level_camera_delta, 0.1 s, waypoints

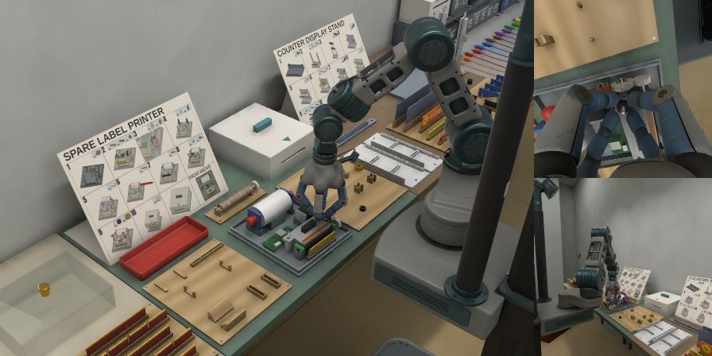R 153 1066 1370, 0 100 0, -21 0 -98, 24, tips 0 -22 157, 21 0 157, 0 21 157, -21 0 157. Base. Camera 1130, 1 58 82, 100 -2 0

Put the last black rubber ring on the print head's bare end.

R504485503499501500501t500500500i500500500m500501500r500500500 B500500500
